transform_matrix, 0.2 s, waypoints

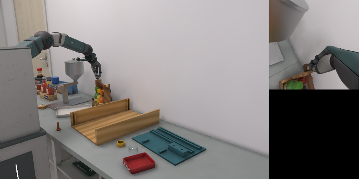R 316 -724 208, -6 -3 -100, 40 -91 0, 0, tips 14 43 124, 23 49 125, 6 50 124. Base. Camera -1056 205 555, 70 -67 -26, -69 -72 0
matrix: 0.913 0.404 -0.062 0.316 0.403 -0.915 -0.031 -0.724 -0.069 0.003 -0.998 0.208; gripper: 0.000; thumb: 0.014 0.043 0.124; index: 0.023 0.049 0.125; middle: 0.006 0.050 0.124
base: 0.000 0.000 0.000

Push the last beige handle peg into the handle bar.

matrix: 0.911 0.407 -0.066 0.316 0.406 -0.914 -0.029 -0.724 -0.072 0.000 -0.997 0.195; thumb: 0.016 0.054 0.120; index: 0.022 0.045 0.123; middle: 0.006 0.046 0.123
